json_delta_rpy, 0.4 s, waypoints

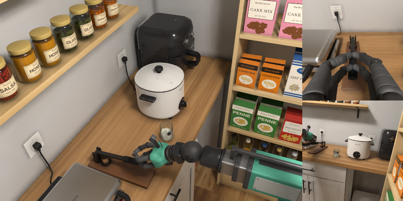R 22 733 141, -3 87 -49, 100 4 0, 0, tips 18 -8 146, 18 5 146, -18 6 147, -18 -6 146. Camera -574 309 1028, 66 38 -64, 45 -89 -7

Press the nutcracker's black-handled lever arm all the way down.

{"arm": {"position": {"x": 0.2, "y": -3.4, "z": 41.5}, "rotation": {"roll": 10.2, "pitch": 0.6, "yaw": 0.1}, "thumb": {"thumb_x": 0.0, "thumb_y": 3.2, "thumb_z": -1.4}, "index": {"index_x": 0.0, "index_y": -3.7, "index_z": -1.8}, "middle": {"middle_x": 0.0, "middle_y": -4.7, "middle_z": -2.6}, "ring": {"ring_x": 0.0, "ring_y": 5.2, "ring_z": -1.9}}}
